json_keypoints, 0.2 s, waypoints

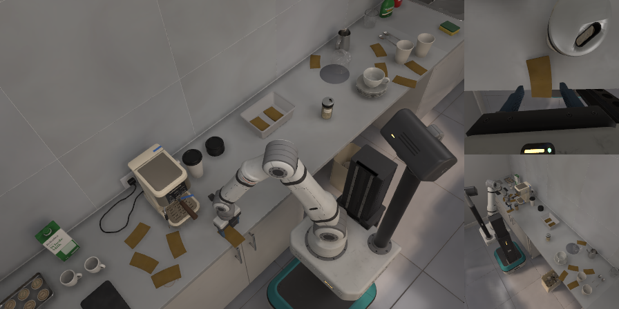R 295 -315 67, 1 1 -100, -100 -7 -1, 74. Base. Camera 647 333 1534, -33 -50 -80, -75 66 -11
{"arm": {"points": [294.7, -316.1, 186.9, 342.0, -311.9, 67.1, 248.6, -318.8, 66.6]}, "base": [0.0, 0.0, 0.000]}

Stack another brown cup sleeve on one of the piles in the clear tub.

{"arm": {"points": [296.2, -315.6, 181.4, 342.8, -311.6, 61.4, 249.4, -318.6, 61.4]}, "base": [0.2, 0.0, 0.000]}
